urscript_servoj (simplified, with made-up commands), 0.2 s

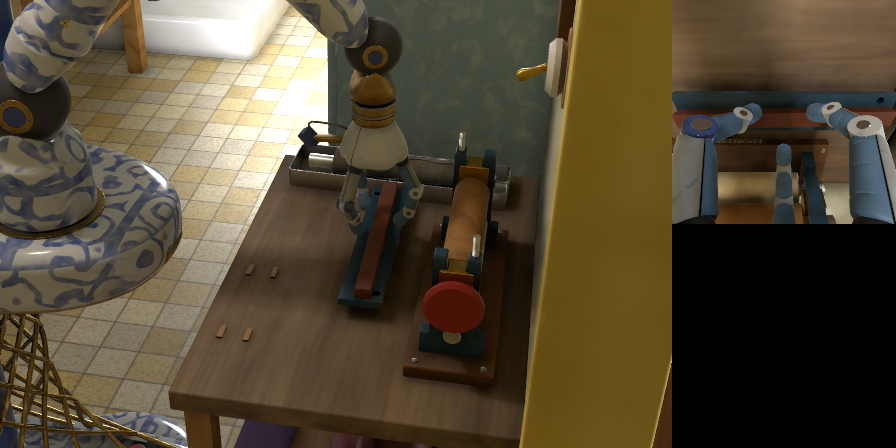R joints -10 30 4 106 -3 44 -47, 506 100 74, 2 0 -100, 47 88 1, 54, tips 0 -35 147, 30 18 146, -30 17 146. Torso joints 473. Base. Camera 726 -1081 840, -19 82 -55, 97 22 0
servoj([-0.1738, 0.5153, 0.0624, 1.8421, -0.0529, 0.7666, -0.8129])
rq_move(158)
set_thumb([0.000, -0.035, 0.147])
set_index([0.030, 0.018, 0.146])
set_middle([-0.030, 0.017, 0.146])
set_torso([0.473])
set_base([0.000, 0.000, 0.0000])

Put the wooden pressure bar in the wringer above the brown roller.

servoj([-0.1631, 0.5313, 0.0699, 1.8348, -0.0481, 0.7642, -0.8339])
set_index([0.031, 0.018, 0.146])
